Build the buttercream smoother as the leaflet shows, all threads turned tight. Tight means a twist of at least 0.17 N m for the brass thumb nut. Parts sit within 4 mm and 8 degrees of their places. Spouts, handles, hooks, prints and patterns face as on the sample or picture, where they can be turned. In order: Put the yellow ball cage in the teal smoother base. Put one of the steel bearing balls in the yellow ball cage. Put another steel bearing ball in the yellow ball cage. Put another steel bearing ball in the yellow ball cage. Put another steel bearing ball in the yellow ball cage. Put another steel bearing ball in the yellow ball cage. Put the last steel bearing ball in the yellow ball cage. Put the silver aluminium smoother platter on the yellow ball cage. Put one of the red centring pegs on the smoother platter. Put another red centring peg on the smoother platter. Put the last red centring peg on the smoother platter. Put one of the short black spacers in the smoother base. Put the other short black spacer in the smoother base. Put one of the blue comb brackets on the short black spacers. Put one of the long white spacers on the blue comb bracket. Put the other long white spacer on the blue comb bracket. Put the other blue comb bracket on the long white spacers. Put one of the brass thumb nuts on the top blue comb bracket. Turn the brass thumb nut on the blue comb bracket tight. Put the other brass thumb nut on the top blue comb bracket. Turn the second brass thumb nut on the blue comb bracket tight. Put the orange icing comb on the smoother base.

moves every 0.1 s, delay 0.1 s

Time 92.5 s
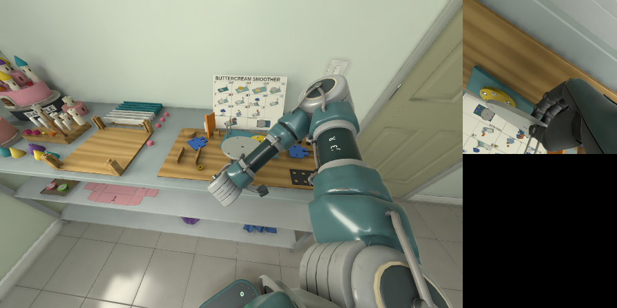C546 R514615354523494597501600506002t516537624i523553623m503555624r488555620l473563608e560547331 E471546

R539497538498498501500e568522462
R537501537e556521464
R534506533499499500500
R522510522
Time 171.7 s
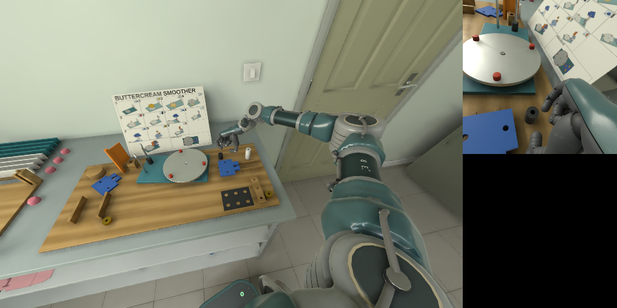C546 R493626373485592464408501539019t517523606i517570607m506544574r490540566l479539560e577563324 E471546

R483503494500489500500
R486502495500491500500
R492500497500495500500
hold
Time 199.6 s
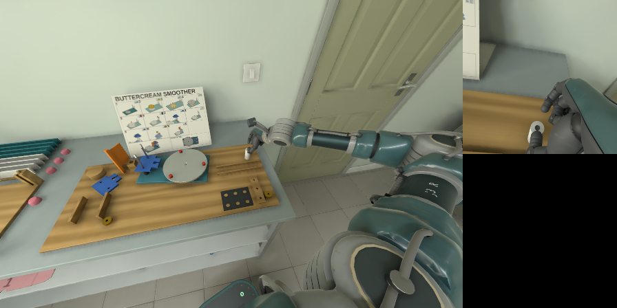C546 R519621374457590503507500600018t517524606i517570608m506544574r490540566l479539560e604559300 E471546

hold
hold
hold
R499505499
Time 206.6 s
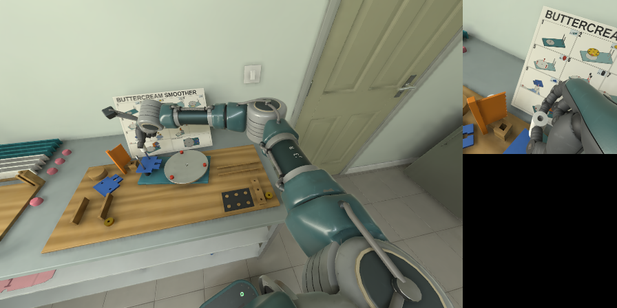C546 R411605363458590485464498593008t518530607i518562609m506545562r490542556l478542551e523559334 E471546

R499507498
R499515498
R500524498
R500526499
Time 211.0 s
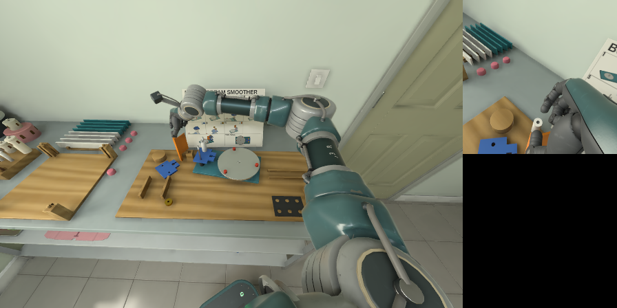C546 R441599374459590485464499593017t517525606i517568608m506544574r490540566l478539559e551557333 E471546

B522545565
B519537554
B514527539
B508515522
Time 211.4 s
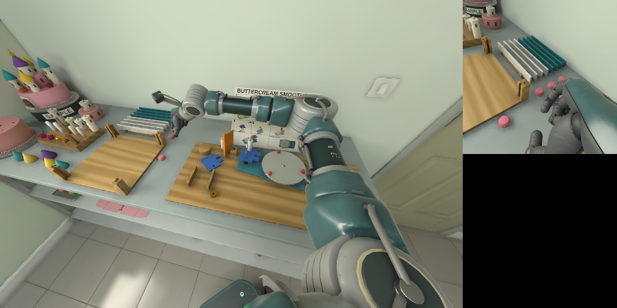C546 R442599374459590485464499593017t517525606i517568608m506544574r490540566l478539559e556556333 E471546

hold
hold
hold
hold
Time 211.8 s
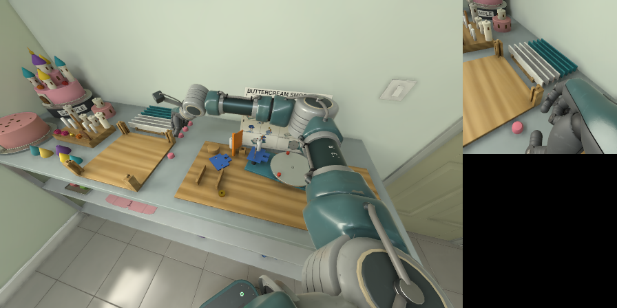C546 R442599374458590485464498593017t517525606i517568608m506544574r490540566l478539559e551557334 E471546

hold
hold
hold
hold
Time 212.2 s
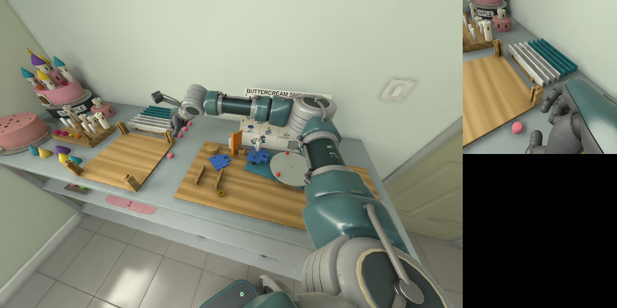C546 R441599374458590485464499593017t517525606i517568608m506544574r490540566l478539559e551557334 E471546

hold
hold
R505501500501497499500t499499500i499502500
R512504503502493499500
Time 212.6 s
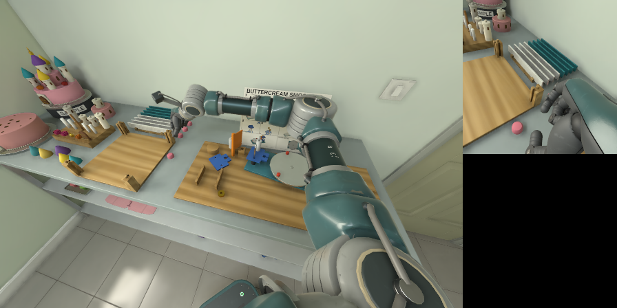C546 R441599374458590485464498593017t517525606i517568608m506544574r490540566l478539559e551557334 E471546

R524508508503486498500t500499500
R534511512504479497500
R543513515505474496500
R546515516506472496500
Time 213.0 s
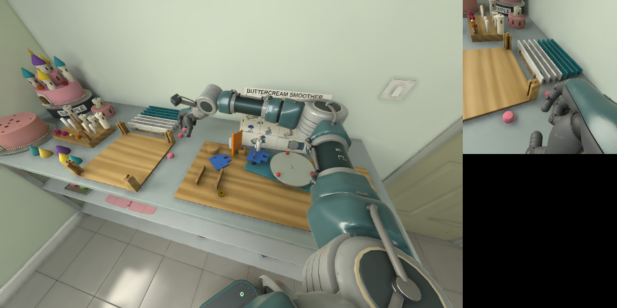C546 R452603378465592480444497583019t517523606i517570608m506544574r490540566l478539559e557559332 E471546

R547516516506471495500
R547516516506470495500
R548516515506470495500
R548516515506470495500e496509500
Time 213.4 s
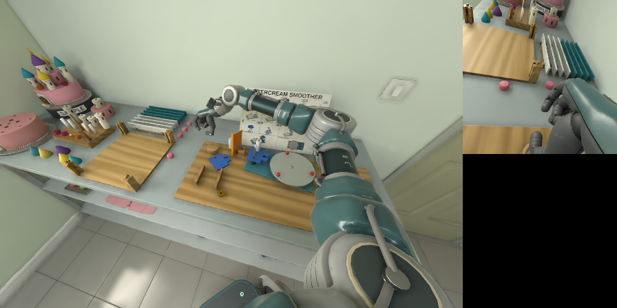C546 R474610385482595476413496550019t517523606i517570608m506544574r490540566l478539559e564566329 E471546

R548516515507470495500e490506503
R546517514506470496500e483504505
R542520512505473496500
R535521510505477496500
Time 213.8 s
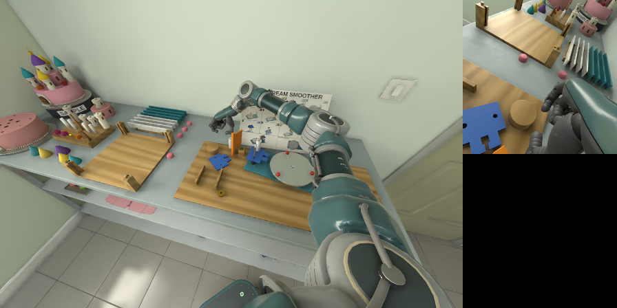C546 R493617392496598479401498512019t517523606i517570608m506544574r490540566l478539559e559567331 E471546

R521519505504486497500
R508515501
R501509498
hold
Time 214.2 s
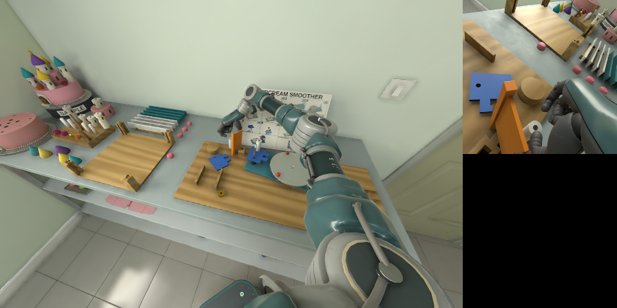C546 R499624394500598481400500500019t517523606i517570608m506544574r490540566l478539559e556569331 E471546

hold
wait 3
R499498498
hold
hold
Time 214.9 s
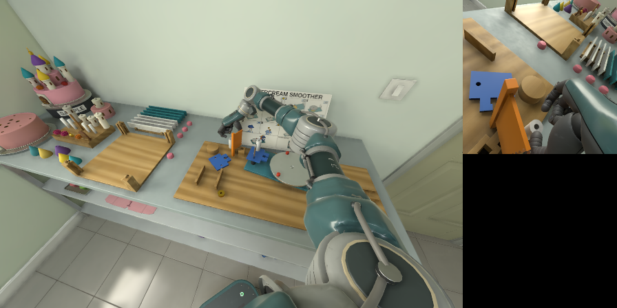C546 R499624394500598482400500500019t517523606i517570608m506544574r490540566l478539559e556570331 E471546

hold
R500506498
R500512498
R500516498
R500514498500499500500
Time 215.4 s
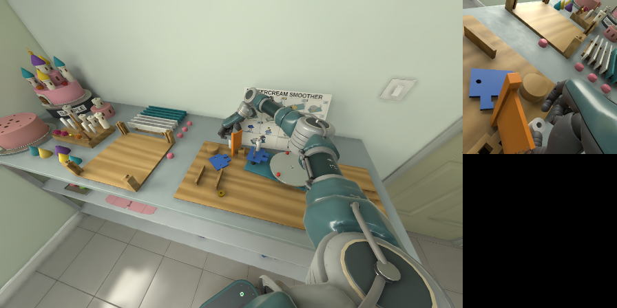C546 R499627394500598482400500500019t517523606i517570608m506544574r490540566l478539559e555571331 E471546

R500510498
hold
hold
hold
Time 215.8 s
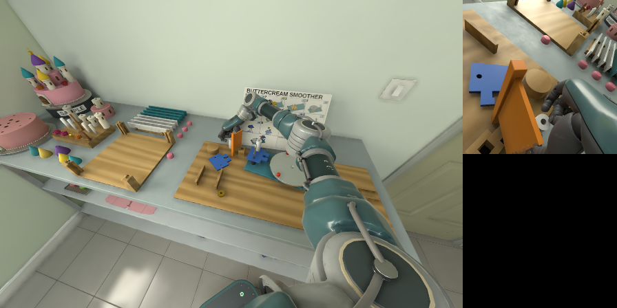C546 R499631394501598481400500499019t517523606i517570608m506544574r490540566l478539559e554573331 E471546

Rt501505500i501495500
hold
Rt500504500i500495500
Ri501495500
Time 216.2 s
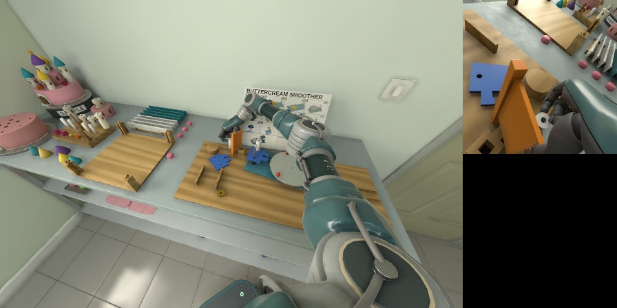C546 R499631394501598481400500499013t518527606i518566608m506544574r490540566l478539559e554573331 E471546

Rt500501500i501495500
Rt500502500i501495500
Rt500500499i500499499
Rt500504498i500496497m500500498r500501498l501500498
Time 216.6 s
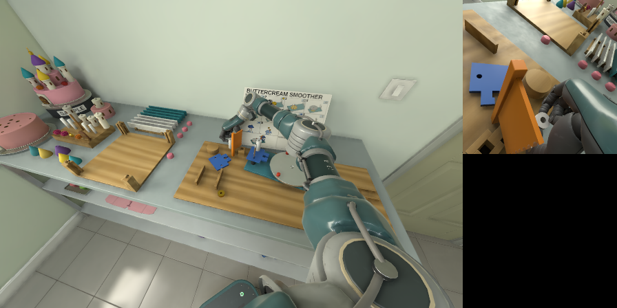C546 R499631394501598481400500499010t518528607i518562608m506544574r490540566l478539559e554573331 E471546

Rt501507497i501494496m500500497r500500497
Ri501493496m500500497l501500497
R500495498t500508497i502491496m500500497r500500497
R500488498m500500497r500500497l501500498
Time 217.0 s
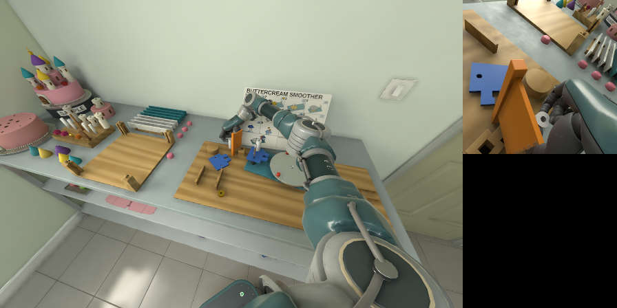C546 R499631394501598481400500499008t519530606i518562607m506544571r490540563l479539557e554573331 E471546

R500476497m500500497r500500497l500500498
R500463496i501490496m500500497r500500497l500500498
R501451495e508478501
R503444493500501500500m500500497r499501498l500501498
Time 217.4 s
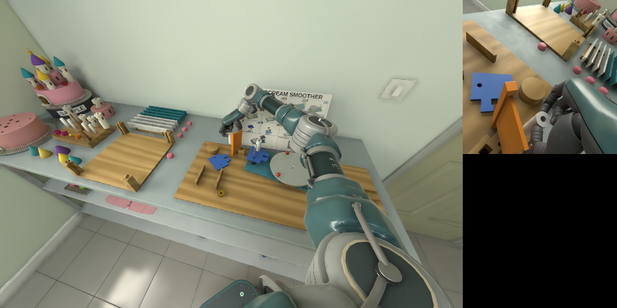C546 R499620393501598482400501499008t519530606i518562608m506544567r491540559l479539554e556570331 E471546

R507443489
R511444485
R517451478500501500500i502490495m500501498r500501498l500501498
R524461469500502500500e541487483
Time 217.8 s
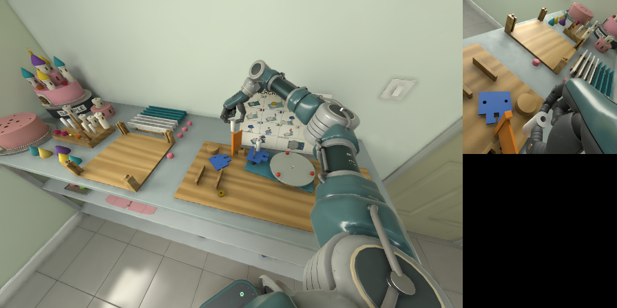C546 R503598389501598482400501500008t519530606i518562609m506544564r490541558l478541552e563561330 E471546

R532476461499503500500
R536490456499503500500r500502499
R535503456499503500500
R532510459500503500500
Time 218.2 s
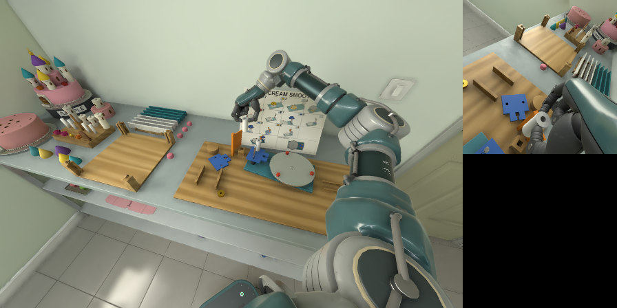C546 R515590375500598482400501504008t519530607i518562609m506545563r490543556l478541551e582558321 E471546

R524515469
R514515481499501500500
R505512492
hold
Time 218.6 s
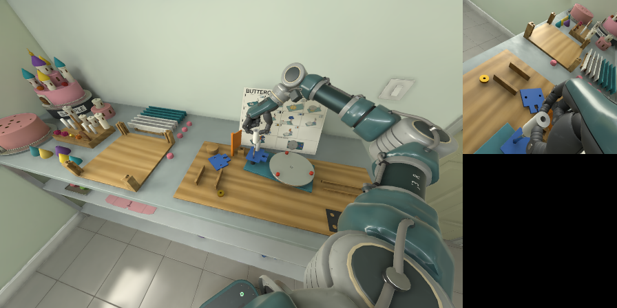C546 R524595364500598481400501507008t519530607i518562609m506545563r490543555l478541551e595559310 E471546

hold
R500499498
hold
hold
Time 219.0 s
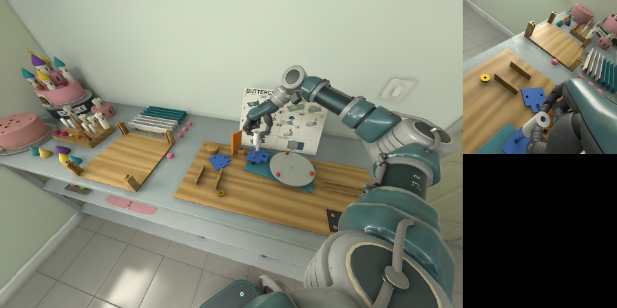C546 R524596364500598481400501507008t519530607i518562609m506545563r490543555l478541551e596559309 E471546

hold
R499500499
hold
hold
Rt498507496i502490494
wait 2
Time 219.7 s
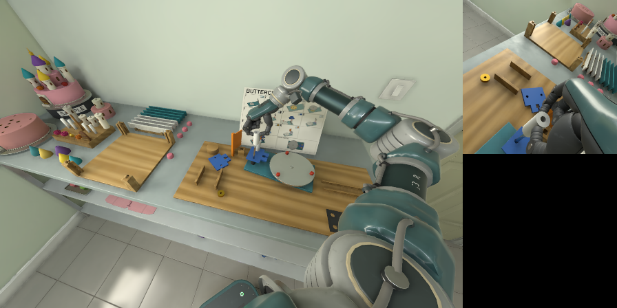C546 R524597364500598481400501507008t518530606i518562609m506545563r490543555l478541551e596559309 E471546

R500501499501500501500
R500503499502500502500
R501504499502500503500
R501504499502501503500
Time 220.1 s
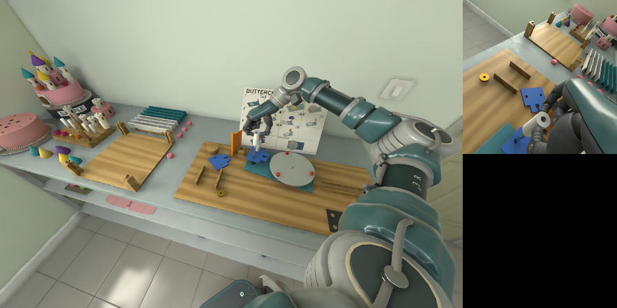C546 R524597364498598482400499506008t518530606i518562608m506545563r490543555l478541551e596559309 E471546

R500504499
R499505499501500501500
R499505499
R499505498
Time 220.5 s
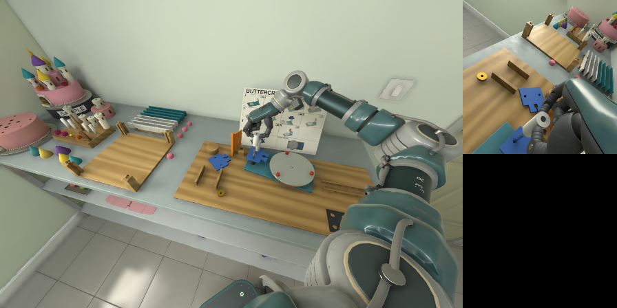C546 R524599365495599484400496507008t518530606i518562608m506545563r490543555l478541551e597559308 E471546

R499505498
R500505498
R500505499
R499505498
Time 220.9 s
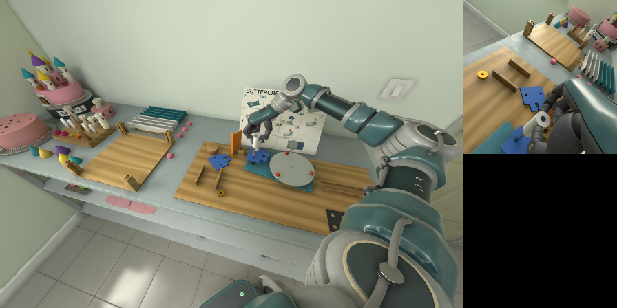C546 R524602365495599484400496507008t518530606i518562608m506545563r490543555l478541551e598560307 E471546

R499505498
R499505498
R500505499
R499505499
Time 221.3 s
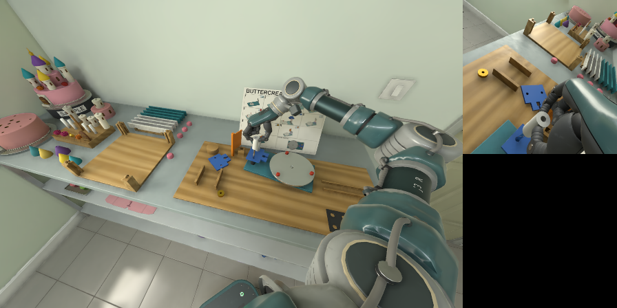C546 R524604365495599484400496507008t518530606i518562608m506545563r490543555l478541551e598560307 E471546

hold
R499501498
hold
hold
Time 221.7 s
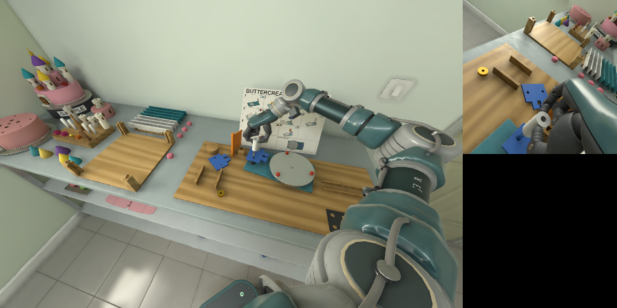C546 R524606365495599484400496507008t518530606i518562608m506545563r490543555l478541551e598560307 E471546

hold
R499506498
R499514498
R499523498
